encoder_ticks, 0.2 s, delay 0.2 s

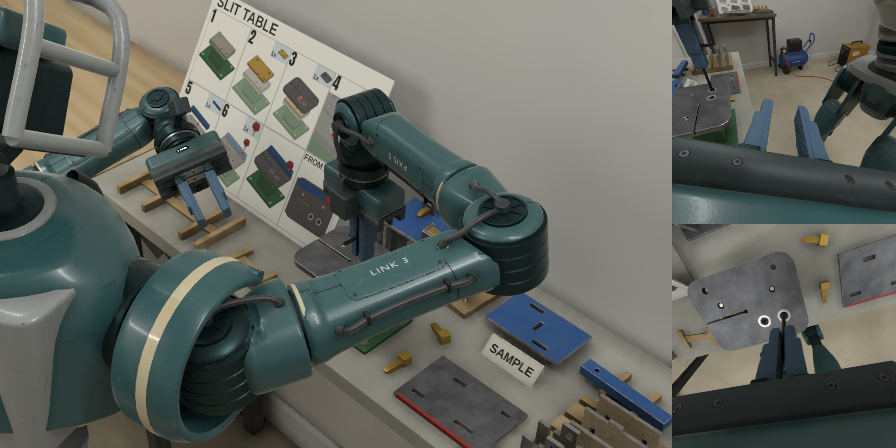R joints 100 41 -100 103 -83 85 -99, 455 -162 162, 1 0 -100, -33 -94 0, 4. L joints 42 24 -34 80 119 -100 90, 410 54 166, -54 -81 -23, -78 58 -23, 26. Torso joints 424. Base. Camera -498 -694 1070, 67 40 -62, 52 -86 0
3191,2509,913,3222,1099,3019,923,4,2526,2319,1663,2964,3405,912,3076,26,424,0,0,2048

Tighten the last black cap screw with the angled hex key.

3207,2502,886,3216,1110,3000,1552,0,2526,2319,1663,2961,3405,912,3074,26,425,0,0,2048
